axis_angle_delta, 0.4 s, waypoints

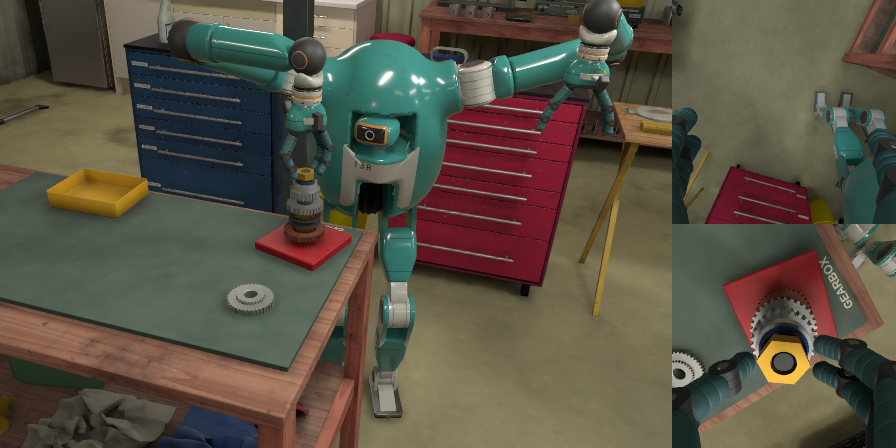R 433 -185 196, 0 0 -100, -64 77 0, 45, tips 0 -31 145, 12 31 146, -12 30 147. L 327 404 279, -1 0 -100, 0 -100 0, 126, tips 0 75 145, 12 -74 147, -12 -74 147. Base. Camera 1592 -148 698, -88 2 -48, 0 100 4

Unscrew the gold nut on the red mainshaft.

right position: -0.1 0.1 0.0; rotation: 0.00 0.00 -1.00 50.7; gripper: 4.6; thumb: 0.0 0.0 0.0; index: 0.0 0.0 0.0; middle: 0.0 0.0 0.0
left position: 0.0 0.0 0.0; rotation: -0.24 -0.97 0.08 0.4
base: 0.1 0.0 0.0
